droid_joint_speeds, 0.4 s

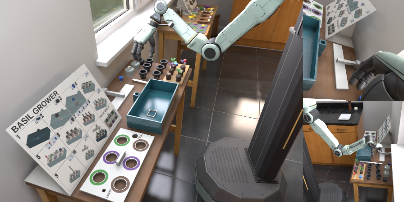R joints 26 29 96 36 -105 -51, 639 -138 157, 0 1 -100, 75 66 1, 61, tips 20 16 148, 31 96 150, 8 97 149, -13 48 80. Torso joints 643. Base. Camera 539 1018 730, 5 -80 -60, -100 -5 -1

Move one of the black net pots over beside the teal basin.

[0.35, 0.08, -0.35, -0.03, 0.21, -0.17, 0.47, 0.000, 0.000, 0.000, 0.000, 0.000, 0.000, 0.000, 0.000, 0.000, 0.000, 0.000, 0.000, 0.000, 0.000, 0.000, 0.000]
